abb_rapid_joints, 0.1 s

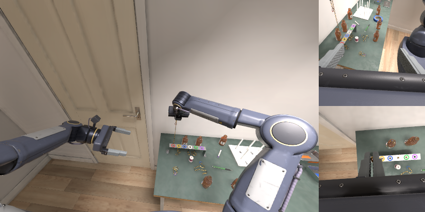R joints 16 31 52 90 114 -68 58, 566 -149 1159, 49 -7 -87, -15 -99 0, 4. L joints -1 9 -16 110 48 81 64, 379 129 1187, 0 -92 -40, -100 -3 7, 110. Torso joints 577. Base. Camera 61 -6 1609, 82 -5 -57, -6 -100 0
T_ROB_R: MoveAbsJ [16.2,31.4,52.1,90.1,114.1,-67.5,58.3], vmax, fine, tool0;
T_ROB_R: g_MoveTo 4.3;
T_ROB_L: MoveAbsJ [-1.4,8.9,-15.9,109.9,47.6,80.9,63.6], vmax, fine, tool0;
T_ROB_L: g_MoveTo 110.0;
Set_torso [577.3];
Set_base [0.0,0.0,0.0];

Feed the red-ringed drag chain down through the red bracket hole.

T_ROB_R: g_MoveTo 0.4;
Set_base [-0.1,0.0,0.0];
